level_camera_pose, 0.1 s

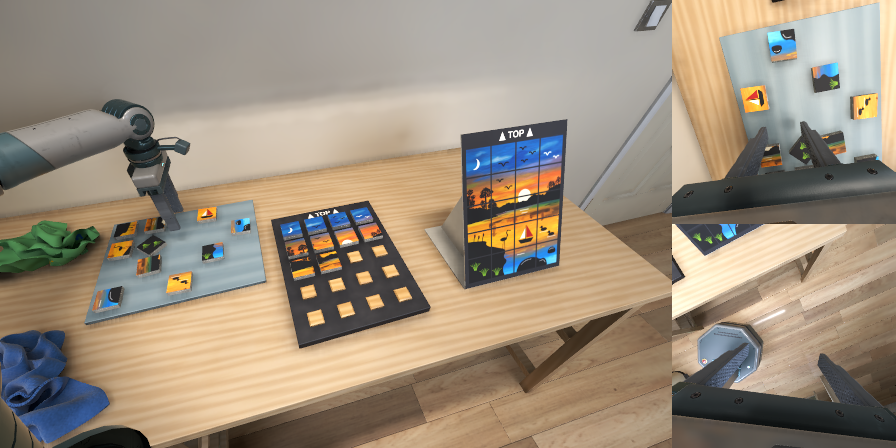R 538 336 100, 0 100 0, 96 0 -29, 128. L -412 541 585, 1 100 -1, 24 -1 -97, 61. Base. Head 17 44. Camera 611, 0 70 72, 100 0 0
R635584275500600500596500471128 L397635396501600499524499403061 B500500500 E500500

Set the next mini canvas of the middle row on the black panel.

L382638401500600500523500403060
